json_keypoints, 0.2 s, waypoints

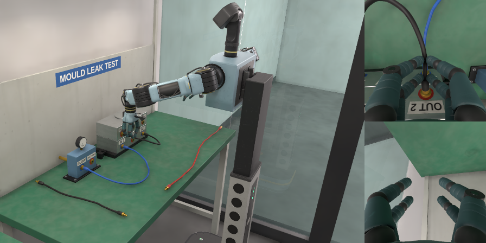R 452 -420 209, 60 -22 -77, 28 96 -6, 44, tips 19 -30 131, 19 30 131, -19 30 131, -19 -30 131. L 495 158 136, -3 0 -100, 8 100 0, 2, tips 19 9 132, 19 -10 132, -19 -11 133, -19 10 133. Base. Camera -481 1637 948, 39 -84 -38, -90 -44 7
{"right": {"points": [379.5, -393.8, 300.9, 443.0, -450.9, 210.7, 460.9, -389.1, 207.1], "thumb": [18.7, -30.4, 131.2], "index": [18.6, 30.3, 130.8], "middle": [-18.6, 30.3, 130.8], "ring": [-18.6, -30.2, 130.9]}, "left": {"points": [498.9, 158.2, 256.0, 495.6, 169.2, 136.1, 493.8, 147.2, 136.1], "thumb": [18.9, 8.7, 132.4], "index": [18.6, -9.6, 132.4], "middle": [-18.6, -10.5, 132.7], "ring": [-18.6, 10.1, 132.6]}, "base": [0.0, 0.0, 0.000]}

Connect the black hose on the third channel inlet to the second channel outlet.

{"right": {"points": [382.0, -393.8, 299.9, 445.3, -451.0, 209.6, 463.1, -389.1, 206.0], "thumb": [18.7, -30.3, 131.2], "index": [18.6, 29.9, 130.8], "middle": [-18.6, 30.8, 130.9], "ring": [-18.6, -30.7, 131.1]}, "left": {"points": [507.5, 158.9, 257.4, 506.3, 168.8, 137.4, 504.8, 148.8, 137.5], "thumb": [18.7, -28.1, 104.5], "index": [18.6, 38.0, 86.6], "middle": [-18.6, 38.2, 86.8], "ring": [-18.6, -37.7, 86.6]}, "base": [0.2, 0.0, 0.000]}
